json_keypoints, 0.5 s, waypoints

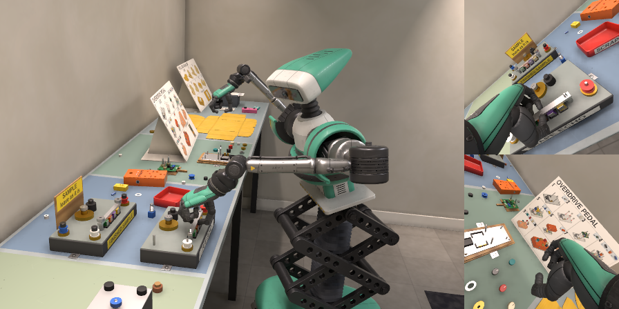R 338 -506 162, -1 0 -100, 99 16 -1, 16, tips 17 25 107, 17 68 108, 6 43 74, -10 40 66, -22 39 60. L 558 344 58, 3 -1 -100, -94 34 -3, 3, tips 17 -33 107, 19 -59 108, 7 -44 63, -10 -42 57, -22 -41 51. Base. Camera 707 1476 663, -20 -92 -33, -98 20 5
{"right": {"points": [338.7, -506.1, 281.7, 320.5, -509.0, 161.8, 355.7, -503.3, 161.7], "thumb": [17.5, 25.2, 106.7], "index": [17.3, 68.4, 107.9], "middle": [6.2, 43.2, 73.7], "ring": [-10.1, 39.9, 66.0], "little": [-21.7, 38.9, 59.5]}, "left": {"points": [554.0, 345.3, 177.7, 546.8, 347.7, 57.4, 568.8, 339.8, 58.2], "thumb": [17.5, -33.0, 106.6], "index": [18.5, -58.6, 108.2], "middle": [6.7, -44.2, 62.9], "ring": [-9.7, -42.2, 56.6], "little": [-21.6, -41.0, 51.4]}, "base": [0.0, 0.0, 0.000]}

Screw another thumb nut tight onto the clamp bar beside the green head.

{"right": {"points": [338.7, -506.2, 281.7, 320.4, -509.0, 161.8, 355.7, -503.4, 161.6], "thumb": [17.9, 24.4, 107.2], "index": [17.3, 68.4, 107.8], "middle": [6.2, 43.2, 73.8], "ring": [-10.1, 40.6, 65.3], "little": [-21.2, 39.4, 59.2]}, "left": {"points": [553.7, 345.3, 200.1, 543.5, 348.8, 79.6, 571.4, 338.8, 80.6], "thumb": [17.4, -29.4, 106.3], "index": [17.5, -64.3, 108.0], "middle": [6.7, -42.9, 72.5], "ring": [-9.7, -40.2, 62.6], "little": [-21.6, -39.0, 56.4]}, "base": [0.1, -0.3, 0.000]}
